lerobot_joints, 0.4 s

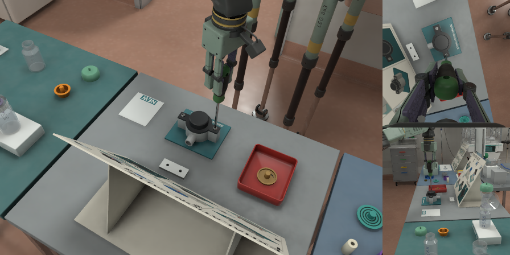R joints 29 115 -77 98 -64 99 -16, 655 200 216, 0 -2 -100, -100 0 0, 31. Torso joints 618. Camera 1087 562 734, -44 -46 -77, -74 68 2
{"j1.pos": 29.0, "j2.pos": 114.6, "j3.pos": -76.8, "j4.pos": 98.1, "j5.pos": -64.0, "j6.pos": 99.3, "j7.pos": -15.9, "grip.pos": 26, "t1.pos": 618.4}

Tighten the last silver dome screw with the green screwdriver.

{"j1.pos": 28.9, "j2.pos": 115.1, "j3.pos": -77.8, "j4.pos": 97.1, "j5.pos": -62.3, "j6.pos": 98.8, "j7.pos": 38.6, "grip.pos": 18, "t1.pos": 616.9}
